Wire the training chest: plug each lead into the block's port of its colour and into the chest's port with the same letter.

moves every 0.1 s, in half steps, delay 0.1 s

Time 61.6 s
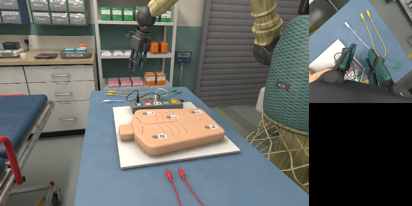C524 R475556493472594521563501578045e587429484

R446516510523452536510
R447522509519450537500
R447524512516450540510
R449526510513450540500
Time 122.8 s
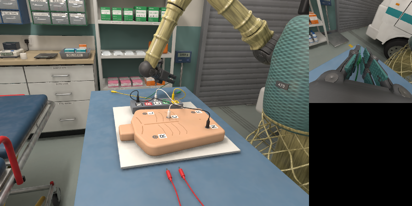C524 R527583539559547565574500433011e556450520

R463424461457468533500
R464426457454468530500
R470436448451468527500
R476448440451468524500
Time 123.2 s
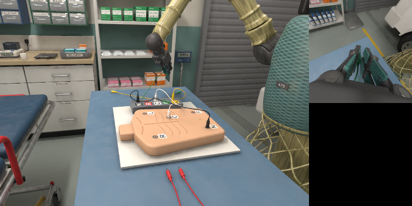C524 R519567530529578555588500453011e578432538

R483464425450468520500
R490478415447468517500e546508617
R498488408447468514500e527528621
R501492405446468510500e512546619
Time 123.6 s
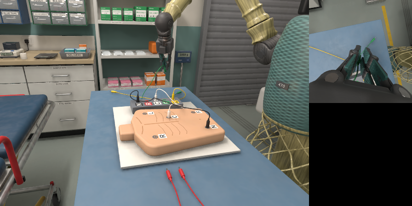C524 R516559514506596526597501476011e589432562

R501494402445468506500
R502498404446468505500
R502512415453474500500
R499528426462480498500
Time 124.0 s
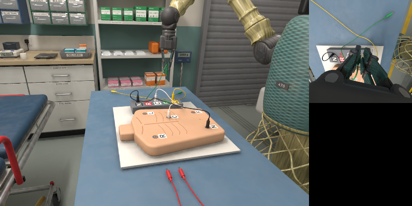C524 R516558493499599488600501500011e585446582

R494550442476488498500
R494568456487492498500
R496572467
R498566477497500500500
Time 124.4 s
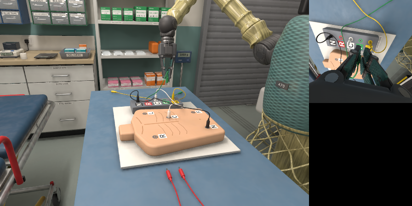C524 R515569481502596474600501509011e575455581

R499548484
R499528493
R500514497
R501506499
